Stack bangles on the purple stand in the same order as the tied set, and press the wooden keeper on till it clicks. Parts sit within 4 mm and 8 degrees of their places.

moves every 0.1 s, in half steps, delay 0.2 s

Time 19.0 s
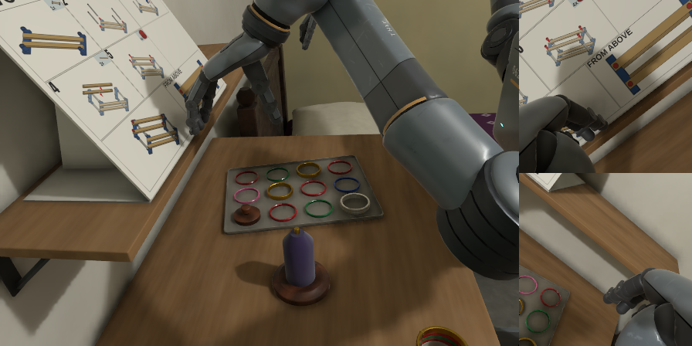C532 R539565501500600500402500518096t517487622i529606624m506607625r482607621e650532521 L486561390499600500598501483096t517513622i529394623m506393625r482393621e549561317

hold
R497506497t500506502i499494501m500494500r501494500 L501498496
R492514494500502500500t500511502i499489501m500488500r501488500 L505492488
R483530486500504500500t500512501i499489501m500488500r501489500 L507486477
R476548478500504500500t500505500i500495500m500495500r500496500 L510480463
R471560475500504500500t500503500i500496500m500495500r500496500e430600558 L513476456
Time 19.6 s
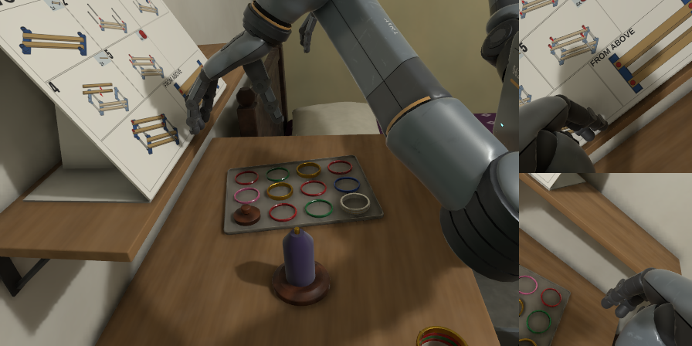C532 R537569499500600501402500520082t517498624i528595625m506596625r483596621e647534523 L487560388499600500598501483096t517513622i529394623m506393625r482393621e550560316

R467564475498506501500i500499500m500499500e410636560 L514474452
R462568472498506501500t500499500r500500499e415618537 L514472452
R458574467501506502500t500502500i500498500m500499500r500499500 L515468447
R456582459503506501500t500515501i499491501m500495500 L519466440
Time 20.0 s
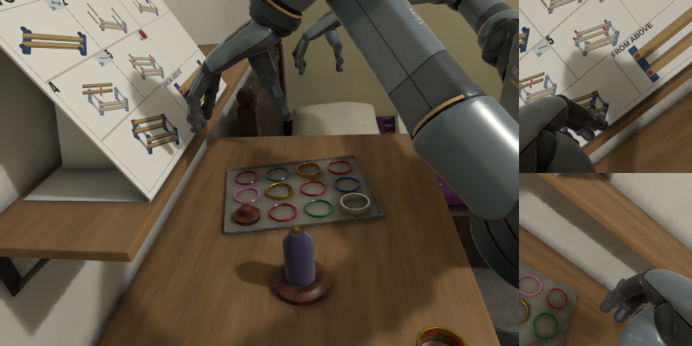C532 R530583494500600499403500524077t517500624i528593625m506593625r483593621e630557534 L489554378499600500598501483096t517513622i529394623m506393625r482393621e555559309

R455588457500506500500t501527500i499485501m500492500 L516470445
R454590460500506500500t500498499i500502500m500499500r500499500 L513476456
R453590464500506500500m500503500 L508484472
R453590462501506502500 L505490484
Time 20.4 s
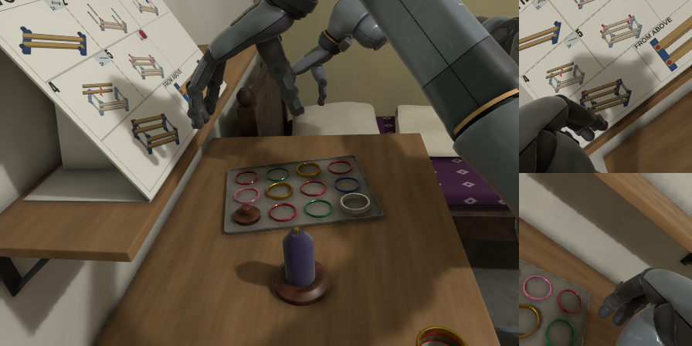C532 R520602485500600500404500529052t517517625i527583626m506588625r483592621e615574533 L493548366499600501598501482096t517513622i529394623m506393625r482393621e560556304

R455590462499506503500 L503494491
R455588462499506503500 L501498496
R455586464500506500500
R456582468500506500500
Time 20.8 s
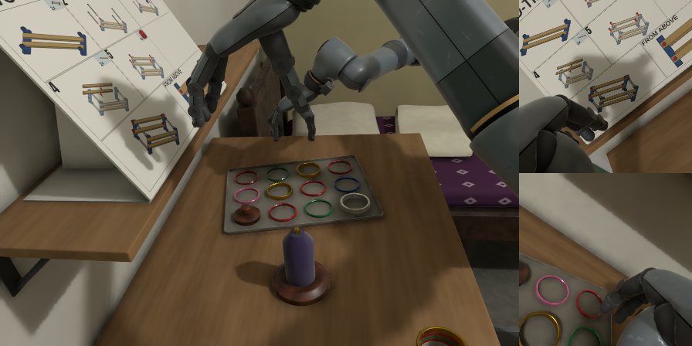C532 R509622477500600500406500533073t517502623i528591625m506592625r483592621e603588527 L494546364499600500598501483096t517513622i529394623m506393625r482393621e561556303

R462570472499506503500
R470554478499506503500e475526472
R481536485500506500500e479514479
R489522491500504500500
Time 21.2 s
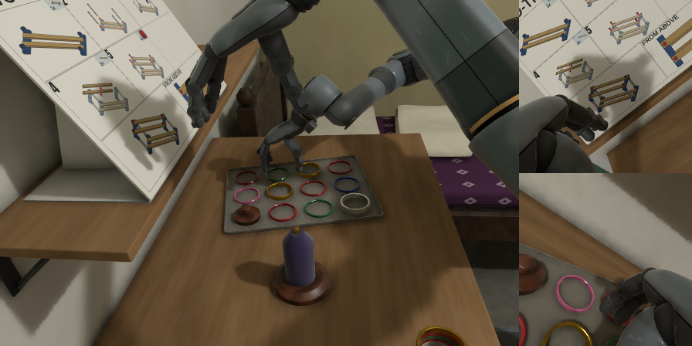C532 R501637471500600500407500538073t517502623i528591625m506592625r483592621e595596520 L493546364499600500598501483096t517513622i529394623m506393625r482393621e561556303

R494512495
hold
hold
R500498500
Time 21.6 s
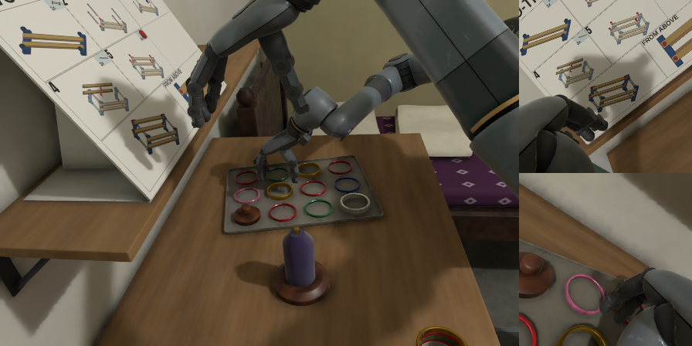C532 R499640470500600500408500539073t517502623i528591625m506592625r483592621e593598518 L493546364499600500598501483096t517513622i529394623m506393625r482393621e561556303

hold
hold
R498498501
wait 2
R503508501
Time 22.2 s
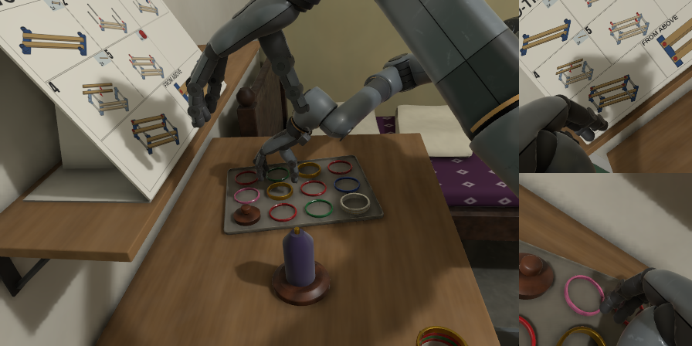C532 R499640470500600500408500539073t517502623i528591625m506592625r483592621e593598518 L493546364499600500598501483096t517513622i529394623m506393625r482393621e561556303

R505518503
R506522505500502500500
R504522505
R503524503
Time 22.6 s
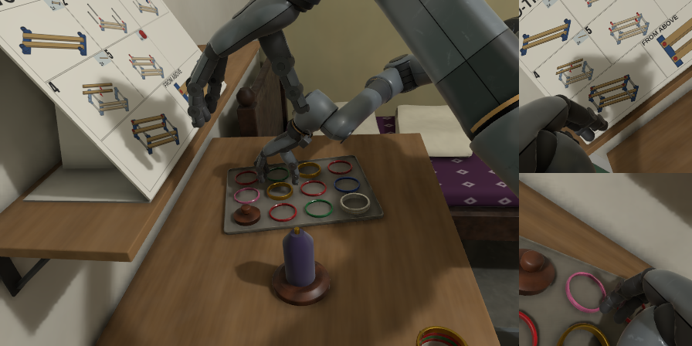C532 R499643470500600500408500540073t517502623i528591625m506592625r483592621e594599518 L493546364499600500598501483096t517513622i529394623m506393625r482393621e561556303

R502526499
R502524499
R500520500
R500514500
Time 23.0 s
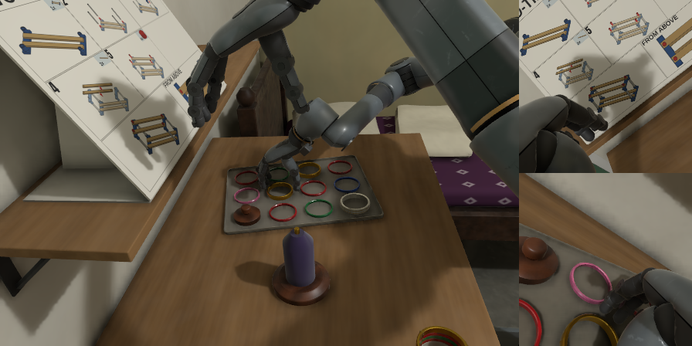C532 R500648470500600500408500540073t517502623i528591625m506592625r483592621e595601517 L493546364499600500598501483096t517513622i529394623m506393625r482393621e561556303

R500508500
hold
hold
hold
R500504500500500500500
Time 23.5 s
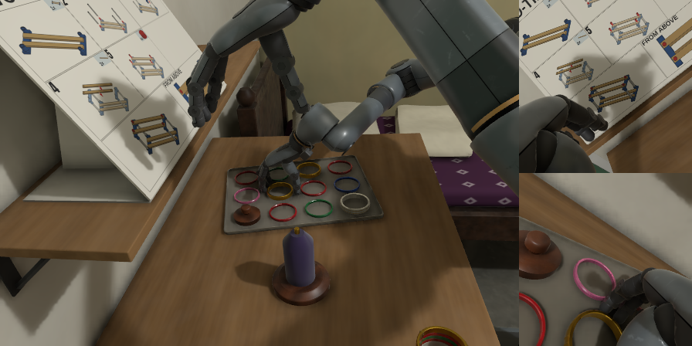C532 R500650470499600500408499540073t517502623i528591625m506591624r483592621e595602517 L494546364499600500598501483096t517513622i529394623m506393625r482393621e561556303

R502506499
R502506499500500500500
hold
hold
R500506500t500507500i500496499m500495500r500495500
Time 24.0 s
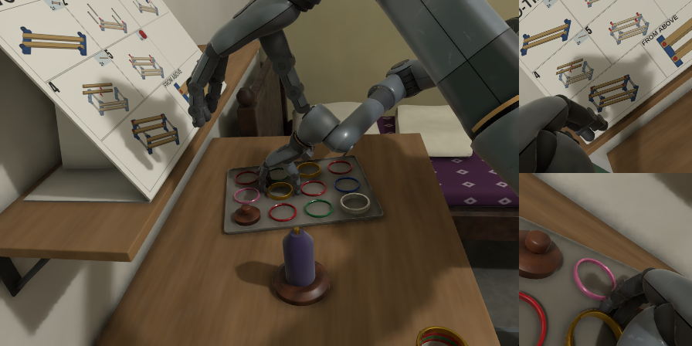C532 R500650470498600500408498540073t517502623i528591625m506592624r483592621e595602517 L494546364499600500598501483096t517513622i529394623m506393625r482393621e561556303

R500508500i499492499
Ri500496499r500495500
Rt500502500i500502500m500495500r500496500
hold
Rm500495501r500498500
Rt500505501i500496501m500500501
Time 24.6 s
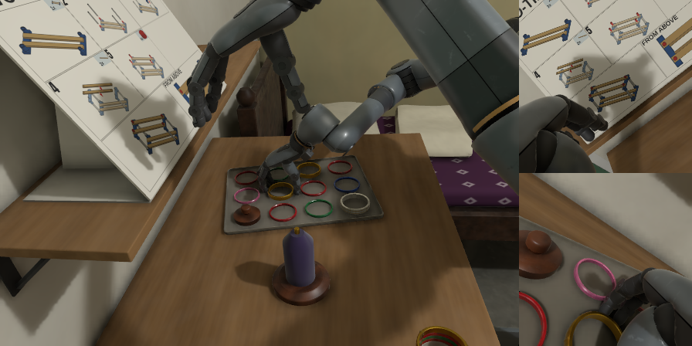C532 R500650470499600500408499540069t516503623i527588624m506588624r484585621e595602517 L494546364499600500598501483096t517513622i529394623m506393625r482393621e561556303

R500506500t501509500i499494500m500499500r500497500
R503502501r500499500
R501496502t501508500r500498500
R498484501i500495500m500498500
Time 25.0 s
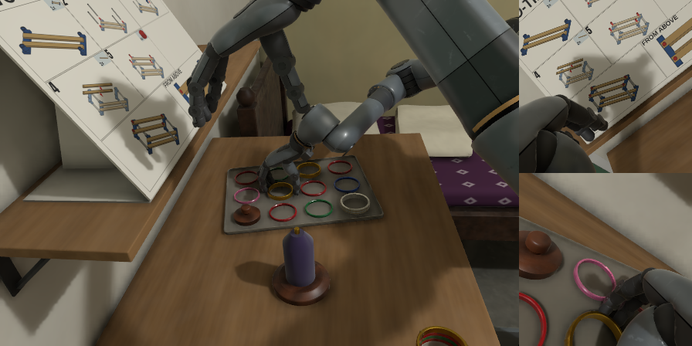C532 R500650470499600500408499540066t517506623i527587625m506588624r484583621e595602517 L494546364499600500598501483096t517513622i529394623m506393625r482393621e561556303

R499468498
R501448489e489478505
R503436476500498500500e481474500
R503436451500496500500e471482488
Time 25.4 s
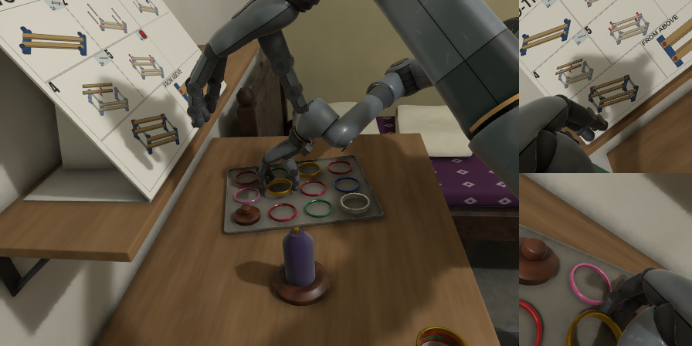C532 R500644469499600500408499540065t517506623i527588624m506587624r484582621e594600518 L493546364499600500598501483096t517513622i529394623m506393625r482393621e561556303

R504440427500490500500
R507446414500482500500
R505448410500476500500
R507452410500474500500
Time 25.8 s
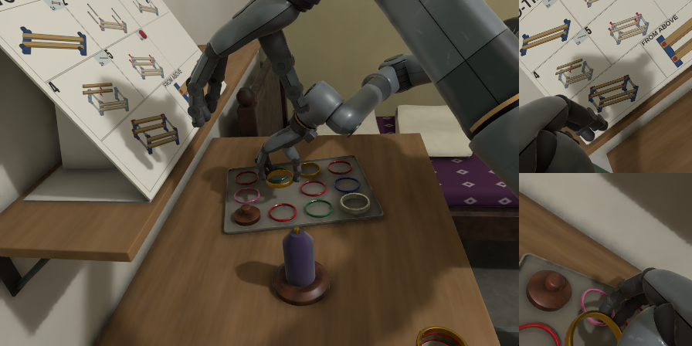C532 R501631455499600500405499533065t517506623i527588624m506587624r484582621e587597514 L493546364499600500598501483096t517513622i529394623m506393625r482393621e561556303

R507452410500474500500
R507452410499474498500e456478459
R507452408500474500500e458476459
R507456408500474500500e458478452
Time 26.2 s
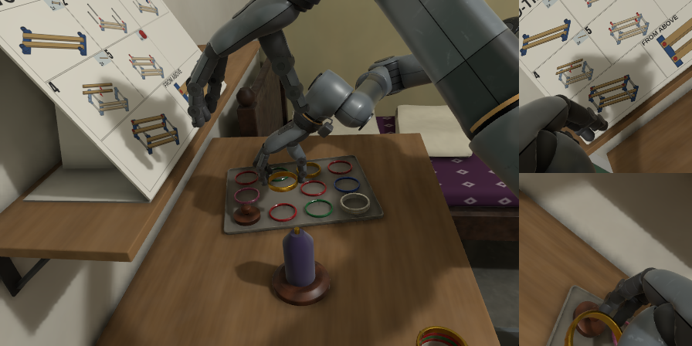C532 R502620435499600500401500513065t517506623i527588624m506587624r484582621e577594505 L493546364499600500598501483096t517513622i529394623m506393625r482393621e561556303

R507460408500472500500
R506466406500472500500
R507472403500474500500
R508482405498474501500
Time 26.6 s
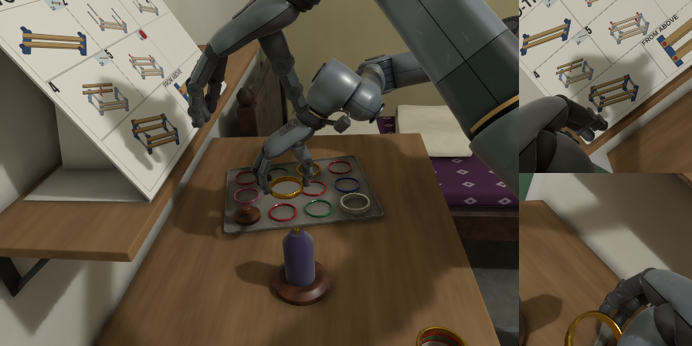C532 R503612415500600500400500493065t517506623i527588624m506587624r484582621e568589494 L493546364499600500598501483096t517513622i529394623m506393625r482393621e561556303

R507492414498474501500
R506498431500474500500
R504500446500474500500
R504502465498480501500
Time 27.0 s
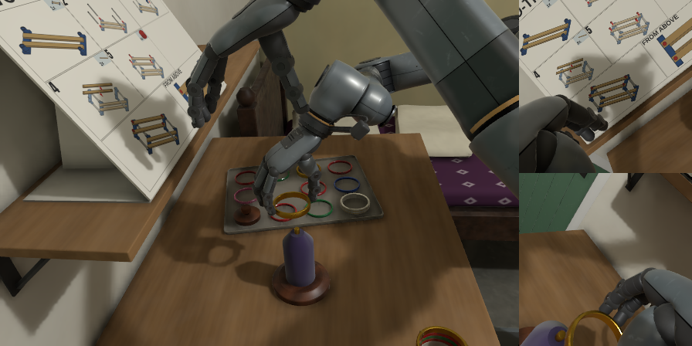C532 R504609396500600500404500473065t517506623i527588624m506587624r484582621e563587483 L493546363499600500598501483096t517513622i529394623m506393625r482393621e561556303

R502500479498488501500e498496492
R500500492e497492499
hold
Rt499506500i500494500
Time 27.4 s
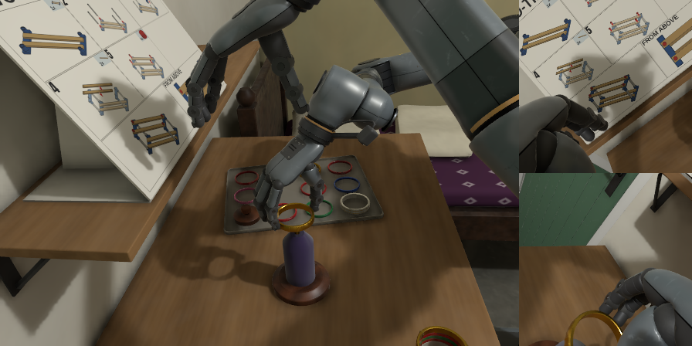C532 R504610390500600500407500463065t517506623i527588624m506587624r484582621e562586480 L493546364499600500598501483096t517513622i529394623m506393625r482393621e561556303

hold
hold
hold
Rt502506500
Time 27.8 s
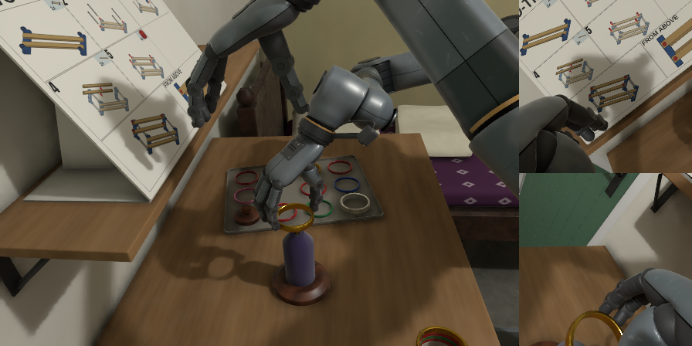C532 R504610390500600500407500463065t515506623i527587624m506587624r484582621e562586480 L493546364499600500598501483096t517513622i529394623m506393625r482393621e561556303

R503500501
hold
hold
hold
R503508501
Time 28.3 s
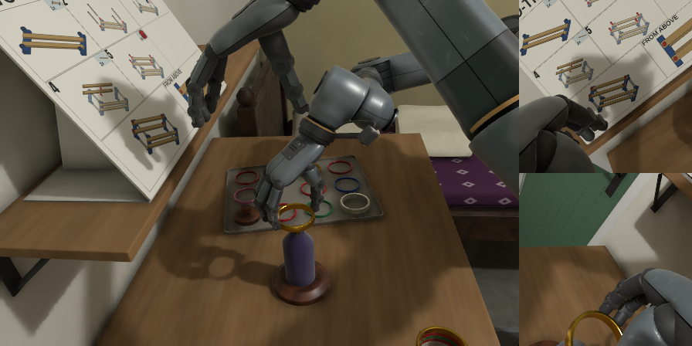C532 R504610390500600500407500463065t516506623i527587624m506587624r484582621e562586480 L493546364499600500598501483096t517513622i529394623m506393625r482393621e561556303

R506518505
R504536505
R503552503
R503562501
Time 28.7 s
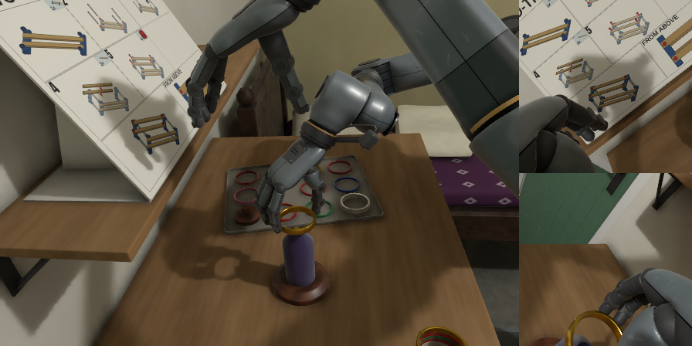C532 R505614391500600500407500463065t516506623i527587624m506587624r484582621e563588482 L493546364499600500598501483096t517513622i529394623m506393625r482393621e561556303

R502566499
R500562500
R500556500
R502546499
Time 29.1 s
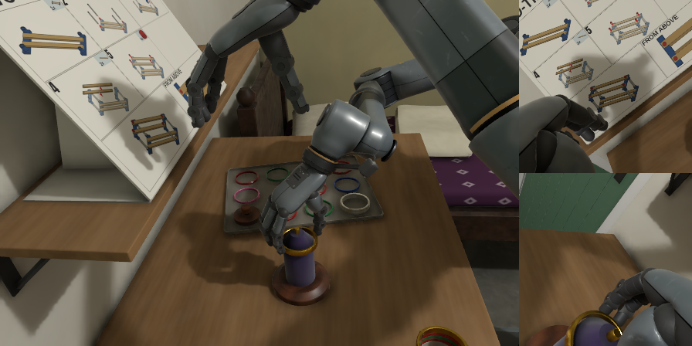C532 R505628391500600500407500463065t516506623i527587624m506587624r484582621e565595482 L493546364499600500598501483096t517513622i529394623m506393625r482393621e561556303

R503536501
R501524502
R500514500
hold
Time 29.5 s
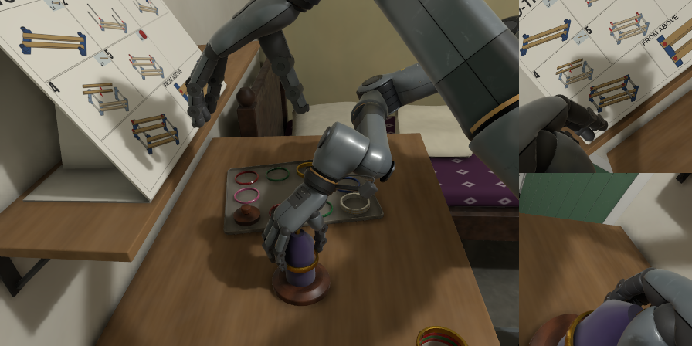C532 R505637391500600500407500463065t516506623i527587624m506587624r484582621e567599482 L493546364499600500598501483096t517513622i529394623m506393625r482393621e561556303

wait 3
Rt500505500i500496500m500499500
Rt500502500i500499500
R500496500t500499500i500501500m500501500r500501500
R500492500t500499500i500501500m500502500r500502500
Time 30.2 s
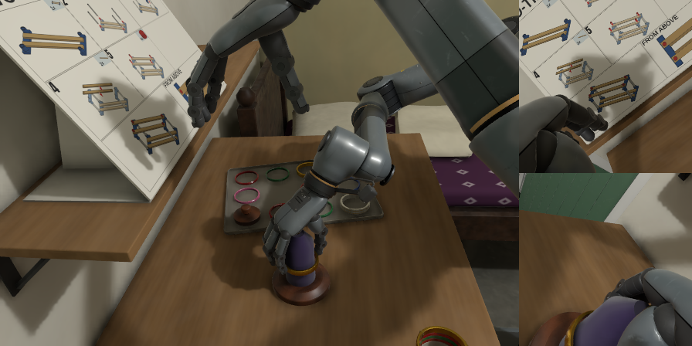C532 R505637391500600500407500463065t516505623i527588624m506587624r484582621e567599482 L493546364499600500598501483096t517513622i529394623m506393625r482393621e561556303

R500482500t500498500i500502500m500503500r500503500
R501470502t500496500i500503500m500503500r500505500e493480504
R501448502t500495500i500505500m500505500r499510500
R501426502
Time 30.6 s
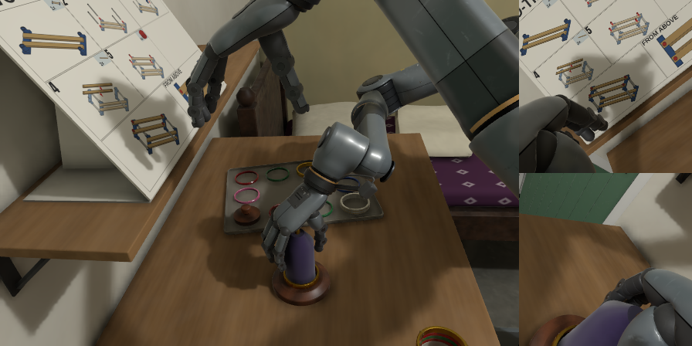C532 R505634391500600500407500463070t516503623i528590624m506590624r484585621e566597482 L493546364499600500598501483096t517513622i529394623m506393625r482393621e561556303

R502414508i500502500
R504414520
R511438547
R515468575
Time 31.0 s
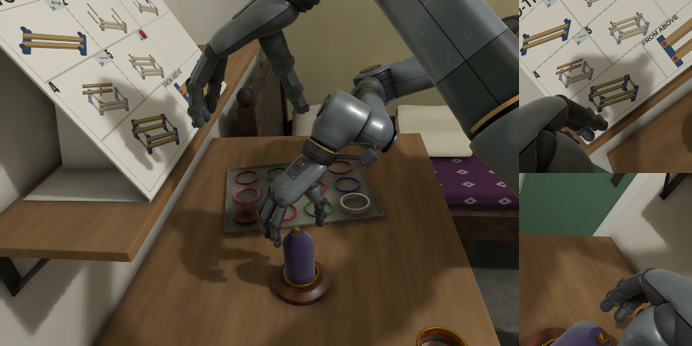C532 R505616393500600500407500463078t516499623i528593624m506593624r483593621e564590484 L493546363499600500598501483096t517513622i529394623m506393625r482393621e561556303

R517496593500502500500e535502577
R519514601
R519528601
R520536598
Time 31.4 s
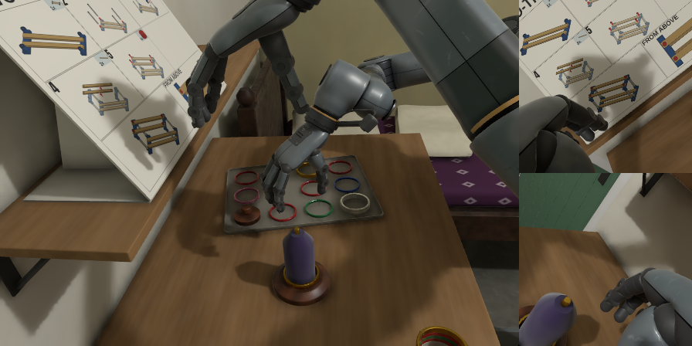C532 R509613412499600500407499464078t516499623i528593624m506593624r483593621e572591500 L493546364499600500598501483096t517513622i529394623m506393625r482393621e561556303

R519542595499502498500
R519546595
R519548593
R519548593e579494557
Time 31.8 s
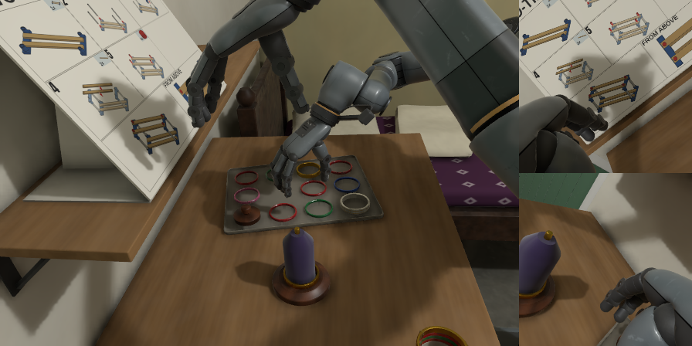C532 R514622433500600499406499465078t516499623i528593624m506593624r483593621e588594516 L493546364499600500598501482096t517513622i529394623m506393625r482393621e561556303

R517548593500502500500e579486553
R519548593
R517546589
R515542581
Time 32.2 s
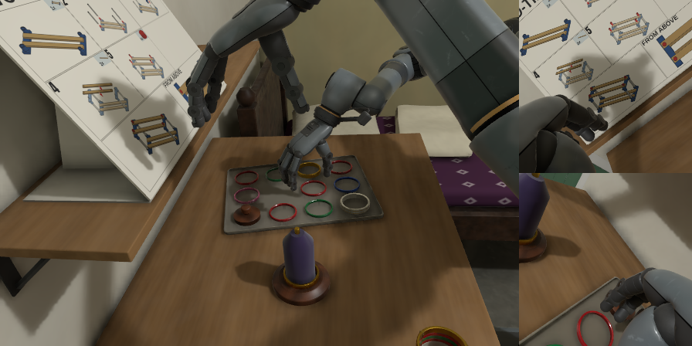C532 R518633454499600499406499466078t516499623i528593624m506593624r483593621e606592527 L493546364499600500598501483096t517513622i529394623m506393625r482393621e561556303

R512538565500502500500
R511534547
R505524530
R503516518
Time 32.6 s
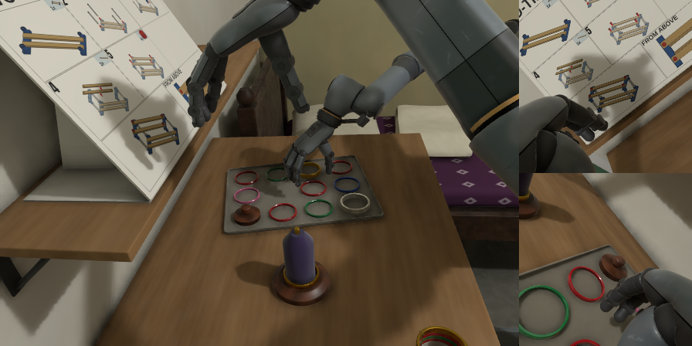C532 R522641468499600499406499466078t516499623i528593624m506593624r483593621e617589531 L494546364499600500598501483096t517513622i529394623m506393625r482393621e561556303

R502508508
hold
hold
R498508501
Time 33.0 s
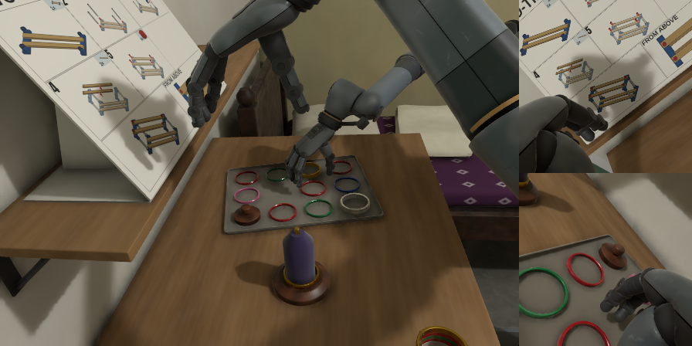C532 R522644471500600499406499466078t516499623i528593624m506593624r483593621e619589532 L493546364499600500598501483096t517513622i529394623m506393625r482393621e561556303

R496516501
R496522501
R500524500
R502524499
R500520500
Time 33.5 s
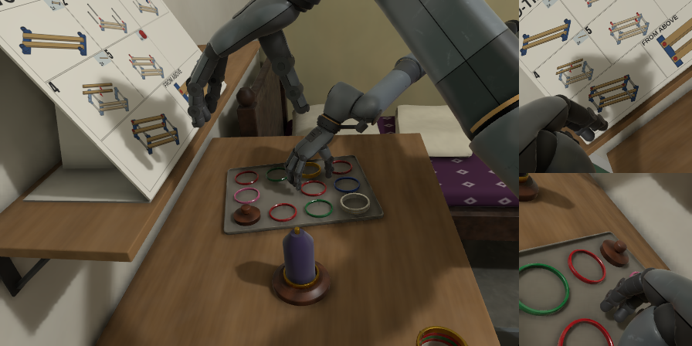C532 R521647471500600499406499466078t516499623i528593624m506593624r483593621e619591531 L493546364499600500598501483096t517513622i529394623m506393625r482393621e561556303

R500514500
R500508500
Rt501501501m500501501
hold
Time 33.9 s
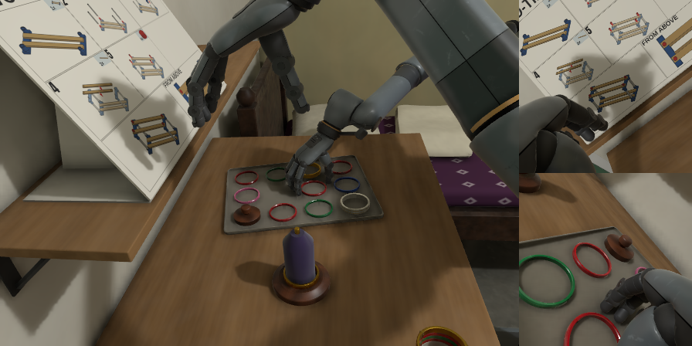C532 R521650471499600499406499466078t516499623i528593624m506593624r483593621e619593531 L494546364499600500598501483096t517513622i529394623m506393625r482393621e561556303

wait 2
Rt501502500i500496500m500497500r500497500
Rt501508500i499494500m500495500r500495500
R503506501t501510500i499494500r500495500
Rt501507500i499494500m500495500r500495500
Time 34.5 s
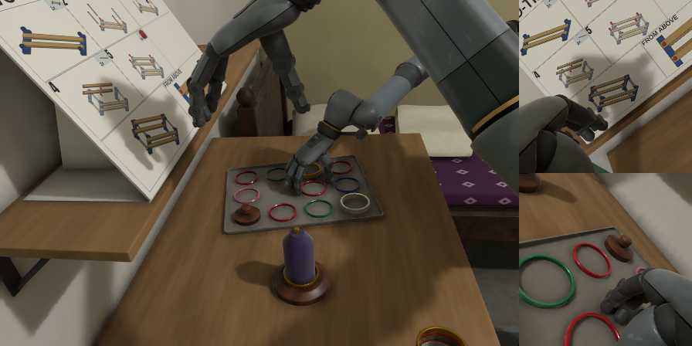C532 R521650471499600499406499466076t516499624i528591624m506592624r483592621e619593531 L494546364499600500598501483096t517513622i529394623m506393625r482393621e561556303

R500506500t500505500m500495500r500495500
Rt500506500i500497500m500495500
Rt500503500i500499500m500500501r500496500
Ri500499500r500496500
